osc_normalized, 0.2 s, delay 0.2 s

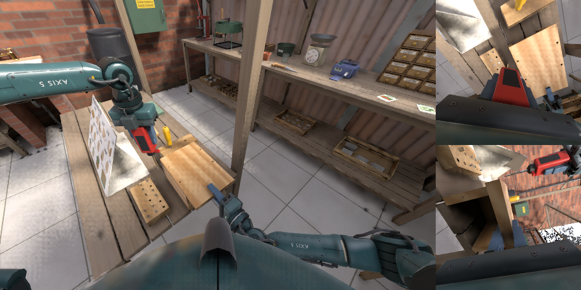R 404 24 129, 78 63 0, 0 0 100, 18. L 487 232 291, 0 -1 -100, 0 -100 1, 42. Base. Head 0 44. Camera 112 0 632, 72 0 -70, 0 -100 0

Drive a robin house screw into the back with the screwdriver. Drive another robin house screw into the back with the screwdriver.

[0.000, 0.000, 0.000, 0.000, 0.000, 0.000, 1.00, -0.041, 0.060, -0.146, 0.000, 0.000, 0.000, 0.42, 0.000, 0.000, 0.000, 0.000, 0.000]
